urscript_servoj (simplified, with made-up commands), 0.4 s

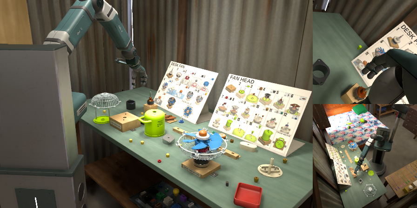R joints 24 42 96 5 6, 649 -239 179, 3 6 -100, 88 -48 0, 66, tips 15 7 124, 21 87 125, 4 88 125. Torso joints 713. Base. Camera -898 -453 615, 94 7 -33, 7 -100 0
servoj([0.4151, 0.7316, 1.6769, 0.0836, 0.1127])
rq_move(80)
set_thumb([0.015, 0.007, 0.124])
set_index([0.021, 0.087, 0.125])
set_middle([0.004, 0.088, 0.125])
set_torso([0.713])
set_base([0.000, 0.000, 0.0000])

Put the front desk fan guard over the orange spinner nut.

servoj([0.2368, 0.8526, 1.4833, 0.1512, 0.0766])
set_index([0.022, 0.088, 0.125])
set_base([0.000, 0.000, -0.0001])
